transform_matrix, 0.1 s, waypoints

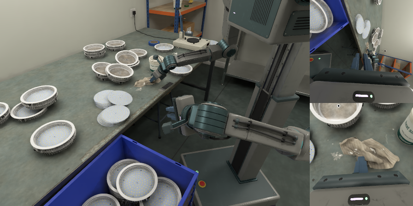R 423 -440 786, 45 -46 -76, -71 -71 0, 0. L 462 171 1003, 24 -83 -51, 10 -50 86, 12. Camera 607 657 1412, -15 -79 -59, -98 19 -1
right matrix: 0.542 -0.707 0.454 0.423 -0.540 -0.707 -0.457 -0.440 0.644 0.002 -0.765 0.786; gripper: 0.000
left matrix: 0.966 0.104 0.236 0.462 0.256 -0.503 -0.826 0.171 0.033 0.858 -0.512 1.003; gripper: 0.012

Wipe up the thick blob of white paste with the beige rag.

right matrix: 0.540 -0.707 0.456 0.424 -0.539 -0.707 -0.457 -0.434 0.646 0.001 -0.764 0.763
left matrix: 0.964 0.110 0.241 0.462 0.263 -0.495 -0.828 0.171 0.028 0.862 -0.506 1.003
